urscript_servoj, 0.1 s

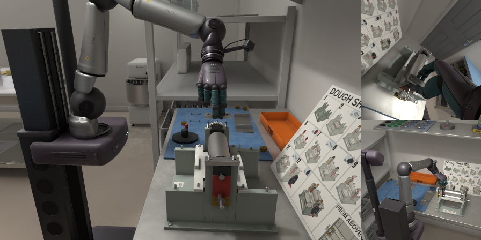R joints -17 15 -25 96 -33 69 95, 487 -138 204, 0 0 -100, 0 -100 0, 16, tips 14 31 124, 23 62 125, 6 62 125, -10 43 56, -22 42 51. Torso joints 575. Base. Camera 450 -843 439, -9 94 -34, 100 8 -2
servoj([-0.2960, 0.2566, -0.4299, 1.6776, -0.5722, 1.2073, 1.6556])
rq_move(213)
set_thumb([0.014, 0.031, 0.124])
set_index([0.023, 0.062, 0.125])
set_middle([0.006, 0.062, 0.125])
set_ring([-0.010, 0.043, 0.056])
set_little([-0.022, 0.042, 0.051])
set_torso([0.575])
set_base([0.000, 0.000, 0.0000])

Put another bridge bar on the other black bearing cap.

servoj([-0.2939, 0.2607, -0.4312, 1.6843, -0.5739, 1.1964, 1.6604])
rq_move(252)
set_thumb([0.015, 0.041, 0.121])
set_index([0.023, 0.057, 0.124])
set_middle([0.006, 0.056, 0.123])
set_ring([-0.010, 0.042, 0.056])
set_little([-0.021, 0.042, 0.051])
